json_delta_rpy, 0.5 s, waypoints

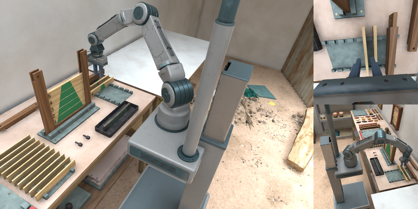R 618 -163 132, 0 0 -100, 100 -1 0, 26. Base. Camera -167 770 827, 30 -74 -60, -89 -45 10

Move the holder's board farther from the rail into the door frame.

{"arm": {"position": {"x": 0.4, "y": 0.8, "z": -101.3}, "rotation": {"roll": 0.0, "pitch": 0.1, "yaw": 0.0}}}
